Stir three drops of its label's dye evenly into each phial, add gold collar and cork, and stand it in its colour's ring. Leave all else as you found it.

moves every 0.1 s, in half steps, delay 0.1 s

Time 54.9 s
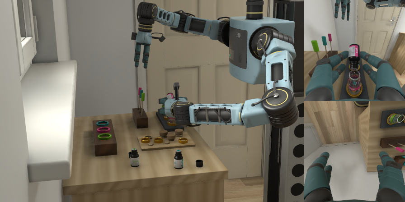C515 R486580708483599499506500400111t519434631i519566631m481566631r481434631e535545771 L515608637485512598599500515022t518518631i519481631m481471631r481529631e591588549

hold
hold
hold
hold
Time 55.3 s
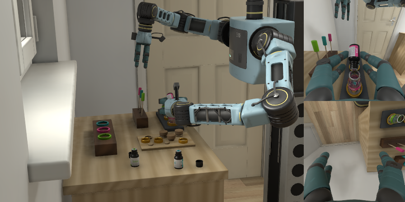C515 R486580708483599499506500400111t519434631i519566631m481566631r481434631e535545771 L515608637485512598599500515022t518518631i519481631m481471631r481529631e591588549

L502498502498500500500
L504498502486502497500
L504498500469502495500
L502498500457500494500
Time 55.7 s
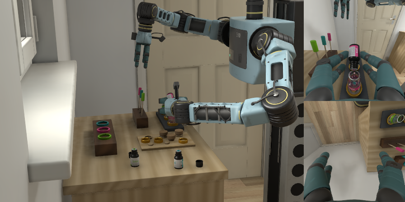C515 R486580708483599499506500400111t519434631i519566631m481566631r481434631e535545771 L515609638486517598599500515022t518518631i519481631m481471631r481529631e590588549

L502498500453500493500
L502496500451500493500
L502496500453500495500
L500496500468500497500
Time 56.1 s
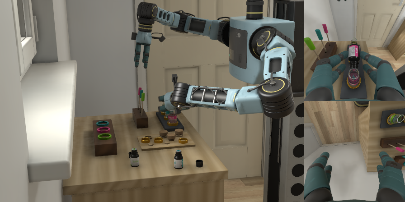C515 R486580708483599499506500400111t519434631i519566631m481566631r481434631e535545771 L515609637487543589599500514022t518518631i519481631m481471631r481529631e586580545

hold
L502498500494500499500
hold
hold
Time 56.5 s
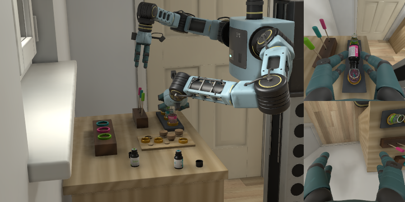C515 R486580708483599499506500400111t519434631i519566631m481566631r481434631e535545771 L515609637488553584599500514022t518518631i519481631m481471631r481529631e583577545

L502500500
hold
L502496500500500502500
L500478502499502508500
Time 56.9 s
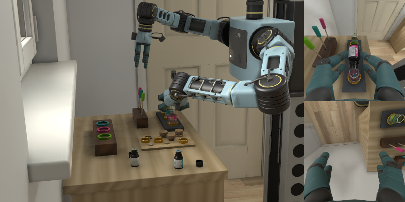C515 R486580708483599499506500400111t519434631i519566631m481566631r481434631e535545771 L515609637488553584599500514022t518518631i519481631m481471631r481529631e583577545

L494456503496506519500e493482495
L471430511490512537500
L446416519483516554500
L424414528477522567500
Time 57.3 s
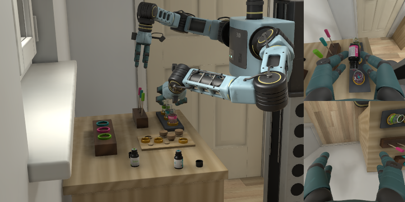C515 R486580708483599499506500400111t519434631i519566631m481566631r481434631e535545771 L512601638484554583598514510022t518518631i519481631m481471631r481529631e582575545

L415420531471524571500
L413430533467526574500
L415438533465528574500
L415450533463530572500
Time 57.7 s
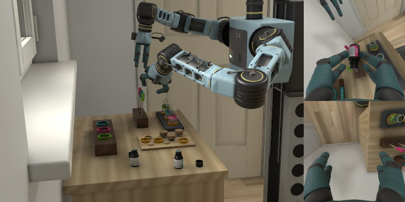C515 R486580708483599499506500400111t519434631i519566631m481566631r481434631e535545771 L495587644471559575581557487022t518518631i519481631m481471631r481529631e566574552

L415460531459530568500
L413472531456532567500e429476553
L413482531454532565500e433472555
L413496531450534563500e439472556
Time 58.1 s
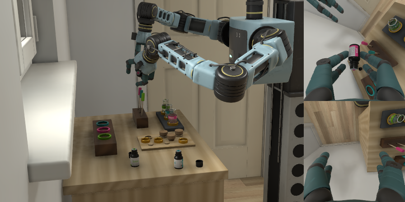C515 R486580708483599499506500400111t519434631i519566631m481566631r481434631e535545771 L480581649460563567548576457022t518518631i519481631m481471631r481529631e554570561

L413508531448534559500
L415526531445536556500
L417540530445538554500
L422556528443540550500
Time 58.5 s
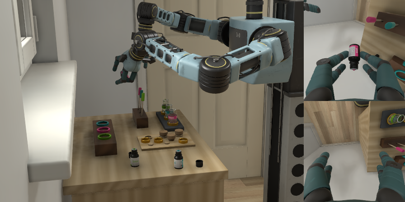C515 R486580708483599499506500400111t519434631i519566631m481566631r481434631e535545771 L464585654451567556510568427022t518518631i519481631m481471631r481529631e544566571

L426568527440540548500
L428580525438540544500
L426588525438542542500
L420596526437542536500
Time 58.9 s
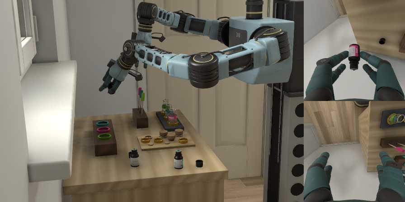C515 R486580708483599499506500400111t519434631i519566631m481566631r481434631e535545771 L453595658446571545479541411022t518518631i519481631m481471631r481529631e540566580

L420602528441540532500
L440598522452532523500
L465590512468522517500
L488572501481512510500
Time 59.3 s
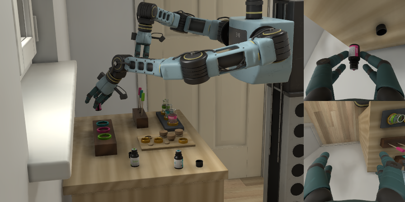C515 R486580708483599499506500400111t519434631i519566631m481566631r481434631e535545771 L439614663442574534453504412022t518518631i519481631m481471631r481529631e535568601

L500554496
L504532498
L504516498
hold
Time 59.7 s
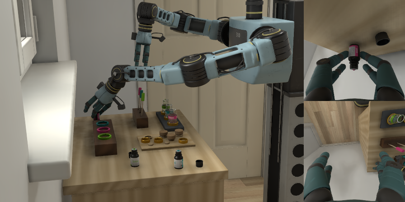C515 R486580708483599499506500400111t519434631i519566631m481566631r481434631e535545771 L439621663442574533451500413022t518518631i519481631m481471631r481529631e535570604

hold
hold
hold
hold
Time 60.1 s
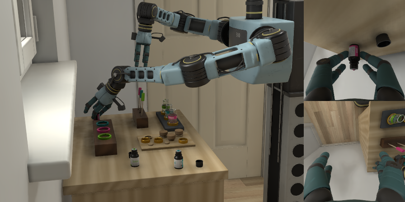C515 R486580708483599499506500400111t519434631i519566631m481566631r481434631e535545771 L439621663441574532451500413022t518518631i519481631m481471631r481529631e535571604

hold
hold
L506496497
hold
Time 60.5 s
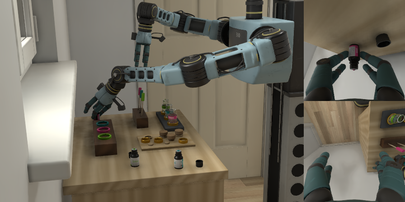C515 R486580708483599499506500400111t519434631i519566631m481566631r481434631e535545771 L439621663441574532451500413022t518518631i519481631m481471631r481529631e535571604

hold
hold
Lt501500500i500501500
Li500501500
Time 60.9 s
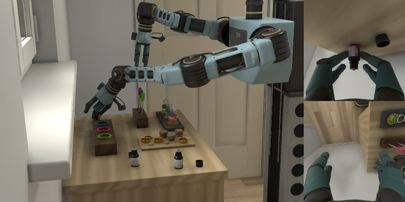C515 R486580708483599499506500400111t519434631i519566631m481566631r481434631e535545771 L439621663441574532451500413022t518518631i519481631m481471631r481529631e535571603

Lt500501500i500499500m500499500r500501500
Lt499503500i500497500m500496500r500504500
Lt499505500i500495500m500494500r500506500
L504496498t500509500i500492500m500497500r500503500
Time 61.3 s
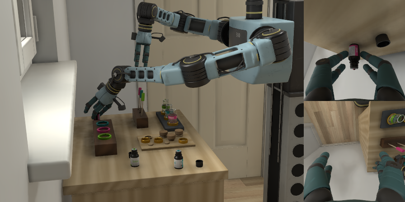C515 R486580708483599499506500400111t519434631i519566631m481566631r481434631e535545771 L439621663441574532451500413027t518521631i519478631m481469631r481531631e535571603

L511482493t501507500m500502500r500498500
L523464486m500504500r500496500e498482460
L540436476500504498500
L555414470495510492500
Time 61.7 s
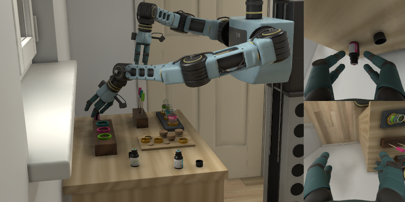C515 R486580708483599499506500400111t519434631i519566631m481566631r481434631e535545771 L441618661441574532451500413041t518529631i519472631m481469632r481531632e535570600

L569402467486528483500
L579404468475546474500
L586418471467560469500
L586432475463566468500
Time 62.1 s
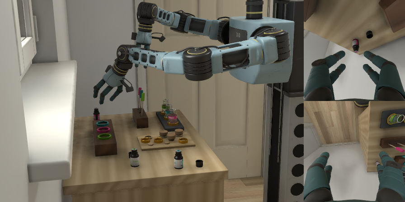C515 R486580708483599499506500400111t519434631i519566631m481566631r481434631e535545771 L454601656458584534434497425042t519529631i519471631m481470632r481530631e536560588

L588448477459568472500
L588458477457568476500
L592468477454566480500
L596476474452566485500e502460500
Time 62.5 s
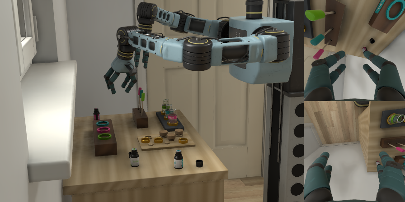C515 R486580708483599499506500400111t519434631i519566631m481566631r481434631e535545771 L467594652480595525412493453042t519529631i519471631m481470632r481530631e536554588

L598482474455560490500
L596486474459554494500
L582490478469540495500
L564494482478528496500
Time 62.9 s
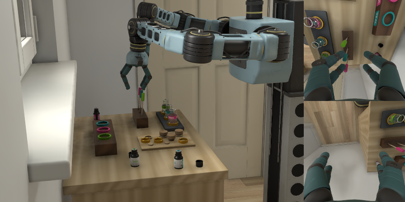C515 R486580708483599499506500400111t519434631i519566631m481566631r481434631e535545771 L485591647489599503401490491042t519529631i519471631m481470632r481530631e537547585

L541496488488516497500
hold
hold
hold
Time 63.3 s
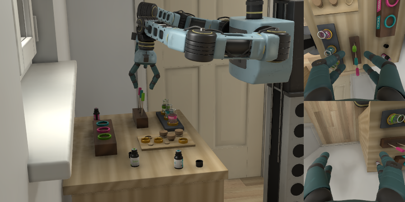C515 R486580708483599499506500400111t519434631i519566631m481566631r481434631e535545771 L490591646490600499401490498042t519529631i519471631m481470632r481530631e537547583

hold
L500520498t500495500i500505500m500506500r500494500
L496538498
L496552498t500499500i500502500m500502499r500498499
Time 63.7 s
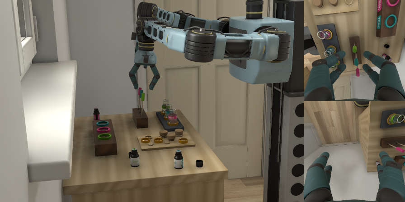C515 R486580708483599499506500400111t519434631i519566631m481566631r481434631e535545771 L490594646491600499400491498036t518526631i519474631m481474632r481526632e537548583

L496550498t500490497i500516495m500516495r500484495
L500534498t500499500i500501500m500501500r500499500
hold
hold
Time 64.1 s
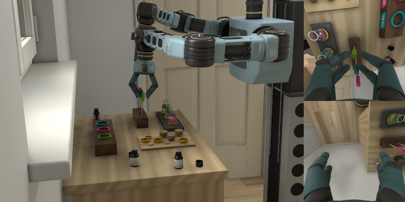C515 R486580708483599499506500400111t519434631i519566631m481566631r481434631e535545771 L489600646491600499400491498027t518522630i519479630m481479630r481521630e537551583

hold
hold
Lt500492500i500508500
Lt500486501i500512501
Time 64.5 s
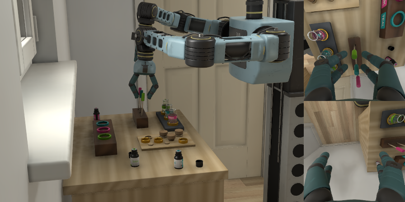C515 R486580708483599499506500400111t519434631i519566631m481566631r481434631e535545771 L489600646491600499400491498032t518524631i519476631m481476631r481524631e537551583

Lt500487500i500513500
hold
hold
Lt500495499i500507499
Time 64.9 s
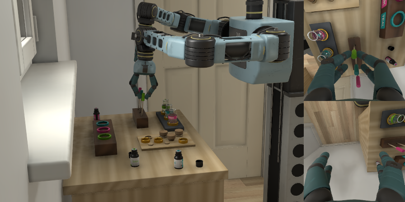C515 R486580708483599499506500400111t519434631i519566631m481566631r481434631e535545771 L489600646491600499400491498009t518512632i519487632m481476631r481524631e537551583

Lt500493499i500511498
Lt500492498i500513496
Lt500491497i500516494
Lt500490495i500517492
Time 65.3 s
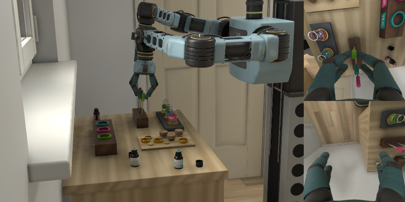C515 R486580708483599499506500400111t519434631i519566631m481566631r481434631e535545771 L489600646491600499400491498007t518511632i519488633m481476631r481524631e537551583

Lt500489494
hold
hold
hold
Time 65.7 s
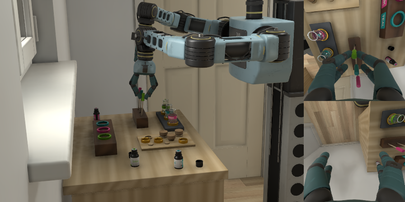C515 R486580708483599499506500400111t519434631i519566631m481566631r481434631e535545771 L489600646491600499400491498006t518511631i519488632m481476631r481524631e537551583

L504476500
L506450499e502472500
L510416499
L512398501500500498500
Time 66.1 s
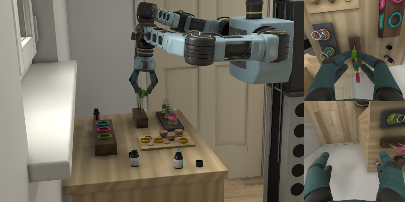C515 R486580708483599499506500400111t519434631i519566631m481566631r481434631e535545771 L489593646491600499400491498006t518511631i519488632m481476631r481524631e537547583

L519408510502500496500
L527432525501500494500
L548464558501500492500
L569484586501502492500
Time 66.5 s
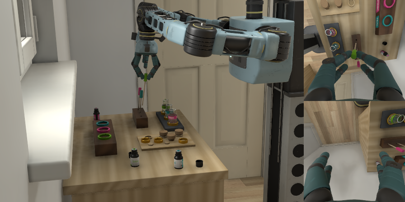C515 R486580708483599499506500400111t519434631i519566631m481566631r481434631e535545771 L492581649493600500400493498006t518510631i519488632m481476631r481524631e537543585

L583496604501502490500e486492564
L585500604501500490500
L573500585501500492500
L555500563
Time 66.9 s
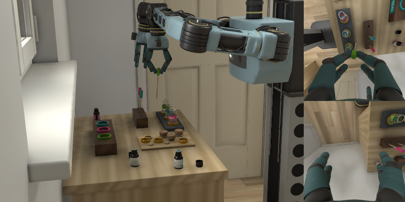C515 R486580708483599499506500400111t519434631i519566631m481566631r481434631e535545771 L506580666498600499400498498006t518510631i519488632m481476631r481524631e535541595

L534498535
hold
hold
hold
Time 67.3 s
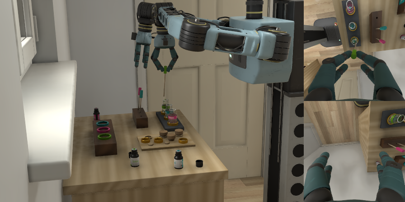C515 R486580708483599499506500400111t519434631i519566631m481566631r481434631e535545771 L511580672500600500400500499006t518510631i519488632m481476631r481524631e534541601

L502500498
hold
hold
L500500498
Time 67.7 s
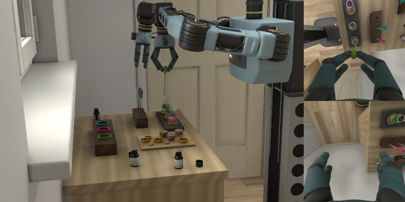C515 R486580708483599499506500400111t519434631i519566631m481566631r481434631e535545771 L511580672500600500400500499006t518510631i519488632m481476631r481524631e534541601

hold
hold
hold
L502510500501500492500
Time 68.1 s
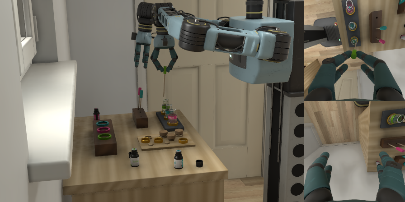C515 R486580708483599499506500400111t519434631i519566631m481566631r481434631e535545771 L511580672500600500400500499006t518510631i519488632m481476631r481524631e534541601

L500524500503500486500
L500546500506500483500
L502562500509500489500
L500568498505500510500
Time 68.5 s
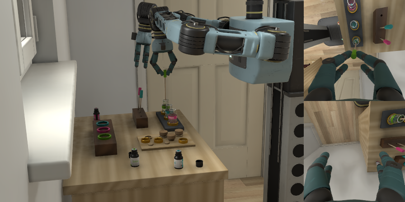C515 R486580708483599499506500400111t519434631i519566631m481566631r481434631e535545771 L510585672507600502400507499006t518510631i519488632m481476631r481524631e534544601

L500562496496500522500
L501548494479500506500
L507530493470500479500e498498557
L508510499501500468500
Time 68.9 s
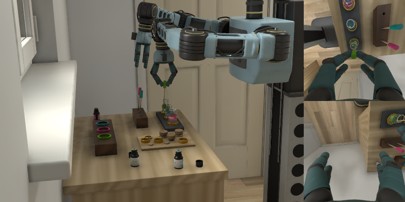C515 R486580708483599499506500400111t519434631i519566631m481566631r481434631e535545771 L510596672503600497400503498006t518510631i519488632m481476631r481524631e533548600

L507496507538500480500
R502498496 L498492502536500517500
L495496494504498544500
L499502492470500521500
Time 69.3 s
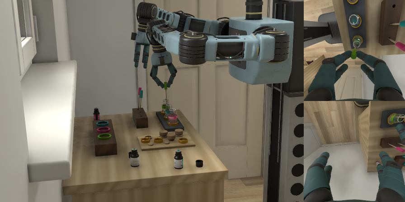C515 R486580708483599499506500400111t519434631i519566631m481566631r481434631e535545771 L510596672508599508400508499006t519510631i519488632m481476631r481524631e533551598

L508504495460500482500
L508500501496500464500
L507494507536500476500e502528462
L498492500536500515500
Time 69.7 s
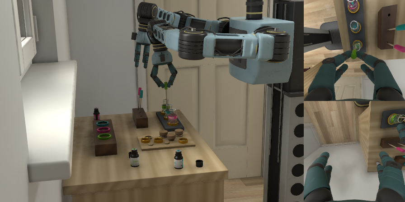C515 R486581709483599499506500400111t519434631i519566631m481566631r481434631e535545771 L511596673514599501401514499006t519510631i519488632m481476631r481524631e533550601

L495496492504500544500
L499502492472500523500
L508504497460500482500
L508500503496500462500
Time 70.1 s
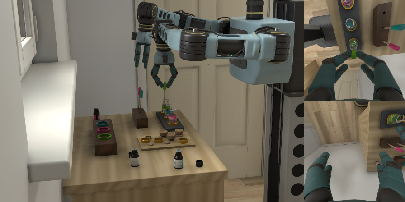C515 R486580708483599499506500400111t519434631i519566631m481566631r481434631e535545771 L510596671504600495400503498006t519510631i519488632m481476631r481524631e533548602

L507494507536500474500
L498492500534500517500
L493496493504500544500e505480467
L499502492472500523500
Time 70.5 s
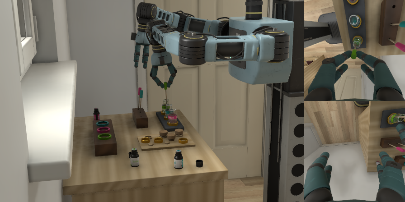C515 R486580707483599499506500400111t519434631i519566631m481566631r481434631e535545771 L510596672504600507400504499006t519510631i519488632m481476631r481524631e534550597

L508504495462500482500
L508500503496500464500
L507494507536500474500
L498492502534500515500
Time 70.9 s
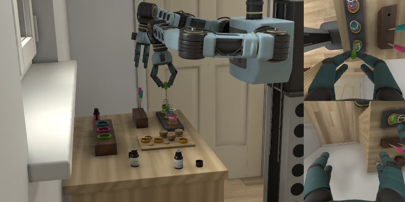C515 R486581709483599499506500400111t519434631i519566631m481566631r481434631e535545771 L511596673514599501401514499006t519510631i519488632m481476631r481524631e533550601

L495496492504500544500
L501502492470500523500
L508504495462500482500
L508500501496498464500e497510526
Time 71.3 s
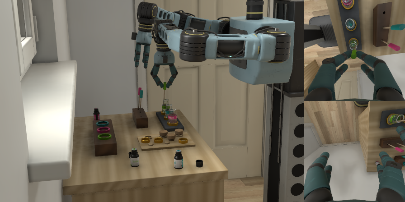C515 R486580708483599499506500400111t519434631i519566631m481566631r481434631e535545771 L511596671504600495400504498006t519510631i519488632m481476631r481524631e533548602

L505494508536500474500e502528464
L498494502534500515500e506508439
L495496494504500544500
L501502492470500523500
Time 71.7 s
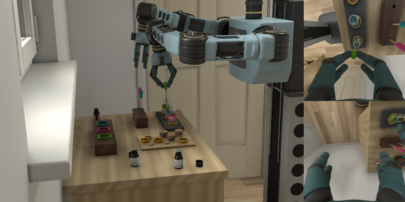C515 R486580707483599499506500400111t519434631i519566631m481566631r481434631e535545771 L510596672504600507400504499006t519510631i519488632m481476631r481524631e534550597

L508504495462500482500
L508500501496500464500
L505494508536500476500
L498492502534500515500
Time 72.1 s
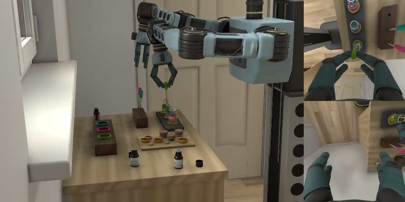C515 R486581709483599499506500400111t519434631i519566631m481566631r481434631e535545771 L511596673514599501401514499006t519510631i519488632m481476631r481524631e533550601

L493496493504500544500
L501502492472500521500
L508504495462500482500
L508500503496500464500e497506528
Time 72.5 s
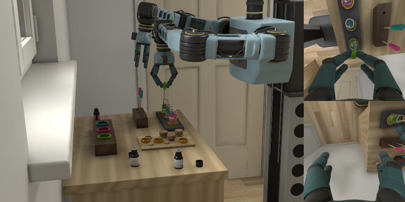C515 R486580708483599499506500400111t519434631i519566631m481566631r481434631e535545771 L510596671501600499400501498006t519510631i519488632m481476631r481524631e533549599

L505494508536500476500
L498492502534500517500
L495496492504500544500
L501502492470500521500
